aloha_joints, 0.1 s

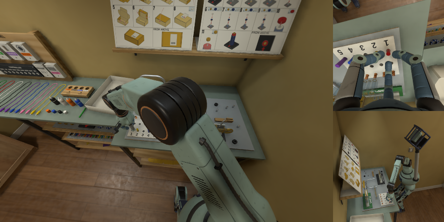R joints -52 42 80 -9 53 8, 351 467 68, 1 0 -100, 66 75 1, 21, tips 0 -19 147, 16 9 147, -16 9 147. Torso joints 274. Base. Camera 47 217 665, 60 6 -80, 10 -100 0
[-0.909, 0.733, 1.395, -0.149, 0.927, 0.145, 0.15, 0.000, -0.019, 0.147, 0.016, 0.009, 0.147, -0.016, 0.009, 0.147, 0.274, 0.000, 0.000, 0.000]

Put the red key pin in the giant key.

[-0.907, 0.732, 1.397, -0.141, 0.924, 0.137, 0.15, 0.000, -0.019, 0.147, 0.016, 0.009, 0.147, -0.016, 0.009, 0.147, 0.274, 0.000, 0.000, 0.000]
